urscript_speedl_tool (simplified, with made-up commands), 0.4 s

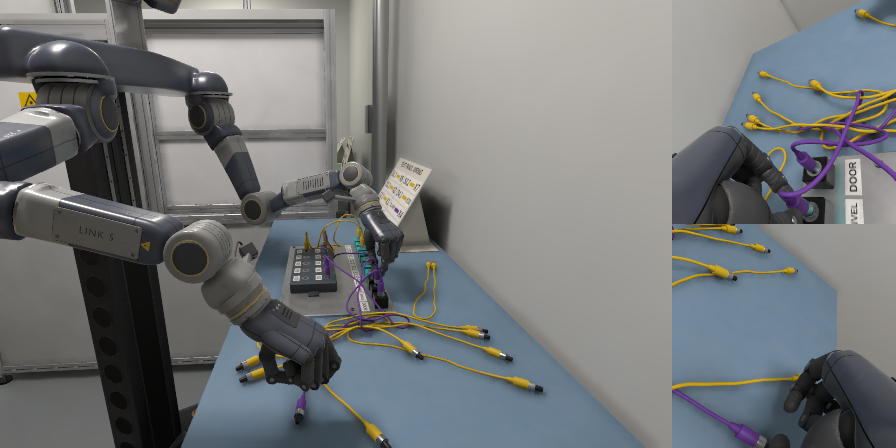R -54 354 438, 1 100 0, 100 -1 -6, 10, tips 17 29 107, 18 65 108, 6 43 74, -10 40 66, -21 39 60. L 95 330 801, -2 100 -8, -55 5 83, 0, tips 15 -37 124, 16 -57 125, 7 -45 62, -10 -43 56, -22 -42 50. Base. Camera 405, 0 26 96, 100 1 0

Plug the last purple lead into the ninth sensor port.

right: speedl(in_tool([0.000, 0.000, 0.000, 0.00, 0.00, 0.00]), a=5)
right: rq_move(228)
right: set_thumb([0.000, 0.000, 0.000])
right: set_index([0.000, 0.000, 0.000])
right: set_middle([0.000, 0.000, 0.000])
right: set_ring([0.000, 0.000, 0.000])
right: set_little([0.000, 0.000, 0.000])
left: speedl(in_tool([-0.002, 0.000, 0.018, 0.00, 0.00, 0.00]), a=5)
left: rq_move(255)
left: set_thumb([-0.002, 0.020, 0.010])
left: set_index([-0.007, -0.023, 0.013])
left: set_middle([0.000, 0.003, 0.011])
left: set_ring([0.001, 0.001, 0.008])
left: set_little([0.000, 0.001, 0.008])
set_base([0.000, 0.000, 0.000])
